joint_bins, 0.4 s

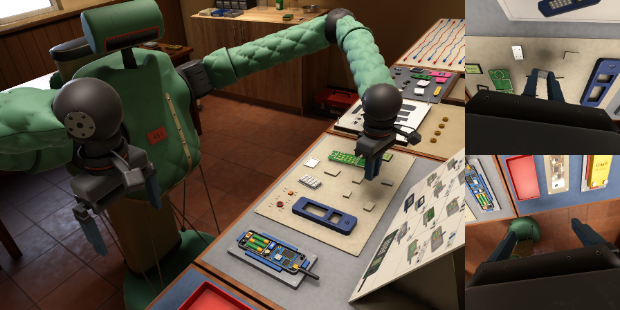R joints -1 117 21 123 -57 91 -142, 529 -438 260, 0 0 -100, 0 -100 0, 110. L joints 109 39 -106 104 -77 84 -134, 766 138 61, 0 0 -100, -26 -97 0, 19. Torso joints 493. Camera 954 -671 659, -53 65 -54, 81 57 -11

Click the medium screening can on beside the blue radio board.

128 128 128 128 128 128 128 255 128 98 133 128 132 123 171 22 128
